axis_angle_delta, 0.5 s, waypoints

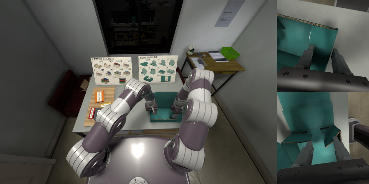R 378 -321 68, -11 0 -99, -99 3 11, 53. L 397 -141 68, -10 -20 -97, -2 98 -20, 49. Base. Camera 16 -3 872, 61 -2 -80, -4 -100 0

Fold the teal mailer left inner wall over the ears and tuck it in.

right position: -0.1 -0.1 -0.7; rotation: 0.47 -0.82 0.34 0.5
left position: 0.0 1.0 -0.9; rotation: 0.99 -0.02 -0.10 13.8; gripper: 3.4
base: 0.0 0.0 0.0
